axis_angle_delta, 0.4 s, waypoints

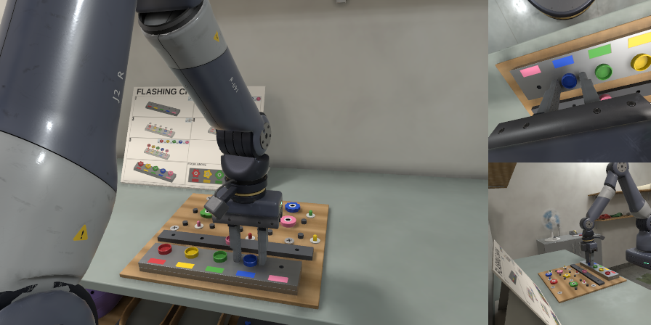R 442 -74 44, 0 0 -100, -1 100 0, 35. Base. Camera -50 -216 417, 90 26 -36, 26 -96 -5

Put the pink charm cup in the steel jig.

position: 3.1 2.5 2.3; rotation: -0.14 -0.99 -0.04 0.1
base: 0.0 0.0 0.0
